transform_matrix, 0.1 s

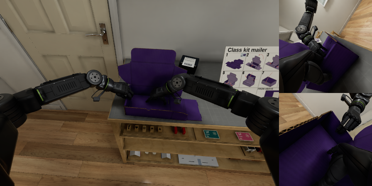R 565 -35 10, 14 -3 -99, 7 100 -2, 62, tips 14 -11 102, 13 91 103, 5 36 62, -8 33 56, -18 32 50. L 551 117 50, 28 -25 -93, 3 97 -25, 9, tips 13 -30 104, 20 -51 105, 5 -52 106, -9 -39 51, -19 -35 43. Base. Head 6 46. Camera 129 10 530, 69 7 -72, 11 -99 0
right matrix: -0.987 0.066 0.144 0.565 0.062 0.998 -0.028 -0.035 -0.146 -0.019 -0.989 0.010; gripper: 0.062; thumb: 0.014 -0.011 0.102; index: 0.013 0.091 0.103; middle: 0.005 0.036 0.062; ring: -0.008 0.033 0.056; little: -0.018 0.032 0.050
left matrix: -0.958 0.033 0.284 0.551 -0.040 0.968 -0.248 0.117 -0.283 -0.249 -0.926 0.050; gripper: 0.009; thumb: 0.013 -0.030 0.104; index: 0.020 -0.051 0.105; middle: 0.005 -0.052 0.106; ring: -0.009 -0.039 0.051; little: -0.019 -0.035 0.043
base: 0.000 0.000 0.000
head: 0.105 0.803

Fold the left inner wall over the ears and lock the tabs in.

right matrix: -0.988 0.065 0.140 0.566 0.062 0.998 -0.024 -0.037 -0.141 -0.015 -0.990 -0.004; gripper: 0.046; thumb: 0.014 -0.006 0.103; index: 0.014 0.089 0.103
left matrix: -0.959 0.033 0.283 0.553 -0.040 0.968 -0.248 0.118 -0.282 -0.249 -0.927 0.059; gripper: 0.013; thumb: 0.013 -0.028 0.104; index: 0.020 -0.054 0.105; middle: 0.005 -0.055 0.106; ring: -0.009 -0.040 0.050; little: -0.019 -0.036 0.043
